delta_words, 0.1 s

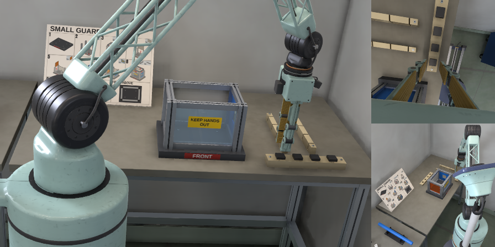R 400 795 1567, 0 100 0, 9 0 -100, 47. Base. Camera 888, 4 44 90, 100 -9 0

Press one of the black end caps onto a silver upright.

R left 2 down 16 tipaway 0 close 3 B500500500
